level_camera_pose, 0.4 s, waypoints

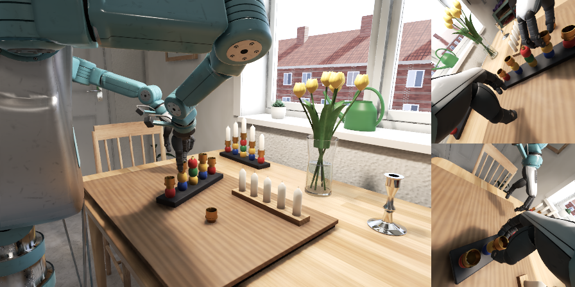R -105 250 800, 0 100 -1, -6 1 100, 35, tips 15 21 124, 24 71 125, 6 72 125. L -139 249 991, 0 100 0, -98 0 21, 52, tips 15 -13 124, 24 -80 126, 6 -80 125. Base. Camera 374, 0 23 97, 100 0 0
R474562450500600499494501600035t500500500i500500500m500500500 L465562498500600500402500521052t500500500i500500500m500500500 B500500500

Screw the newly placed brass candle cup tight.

R474562451499600500460500592035t500499500 Li500499499
